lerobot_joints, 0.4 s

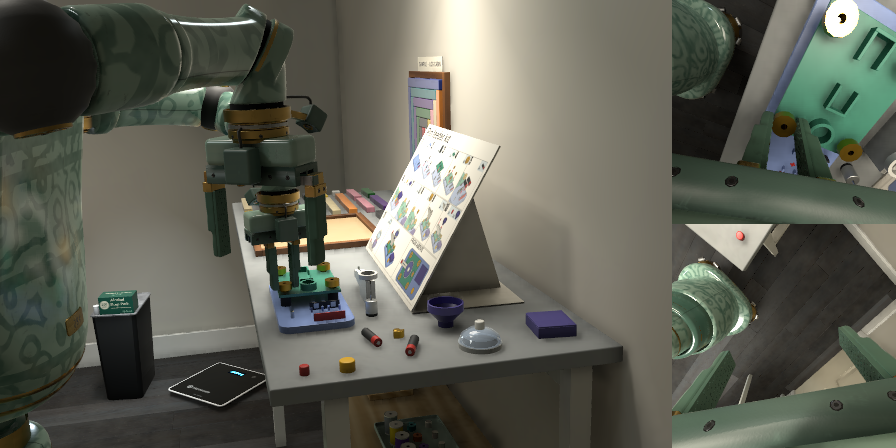R joints 112 43 -94 114 136 -110 43, 444 -173 216, 0 0 -100, 89 -46 0, 110. L joints 93 52 -102 118 105 -92 -153, 422 223 57, 0 0 -100, 93 37 0, 24. Torso joints 288. Base. Camera 533 -935 414, -2 97 -22, 100 1 -5
{"right_j1.pos": 111.9, "right_j2.pos": 43.1, "right_j3.pos": -94.4, "right_j4.pos": 113.9, "right_j5.pos": 135.7, "right_j6.pos": -110.1, "right_j7.pos": 43.1, "right_grip.pos": 100, "left_j1.pos": 92.7, "left_j2.pos": 52.1, "left_j3.pos": -101.9, "left_j4.pos": 118.2, "left_j5.pos": 105.3, "left_j6.pos": -92.1, "left_j7.pos": -153.0, "left_grip.pos": 21, "t1.pos": 288.1, "forward.pos": 0.0, "left.pos": 0.0, "turn_left.pos": 0.0}

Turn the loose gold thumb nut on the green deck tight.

{"right_j1.pos": 112.1, "right_j2.pos": 43.1, "right_j3.pos": -94.3, "right_j4.pos": 113.9, "right_j5.pos": 135.8, "right_j6.pos": -110.2, "right_j7.pos": 43.2, "right_grip.pos": 100, "left_j1.pos": 94.8, "left_j2.pos": 51.8, "left_j3.pos": -104.6, "left_j4.pos": 118.3, "left_j5.pos": 105.2, "left_j6.pos": -90.2, "left_j7.pos": -129.5, "left_grip.pos": 31, "t1.pos": 287.5, "forward.pos": 0.0, "left.pos": 0.0, "turn_left.pos": 0.0}
